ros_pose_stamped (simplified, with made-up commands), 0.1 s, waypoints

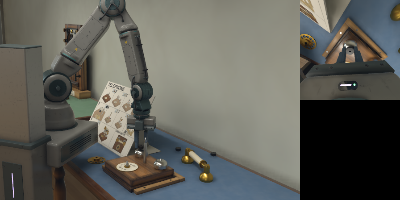R 186 -312 92, 0 0 -100, 15 -99 0, 24. Base. Camera -1119 -805 606, 92 32 -23, 34 -94 2
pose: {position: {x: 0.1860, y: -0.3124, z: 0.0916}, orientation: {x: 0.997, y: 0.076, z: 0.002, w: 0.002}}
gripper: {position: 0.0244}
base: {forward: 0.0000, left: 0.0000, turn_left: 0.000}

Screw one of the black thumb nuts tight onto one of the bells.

pose: {position: {x: 0.1848, y: -0.3132, z: 0.0925}, orientation: {x: 0.959, y: -0.285, z: 0.002, w: 0.003}}
gripper: {position: 0.0132}
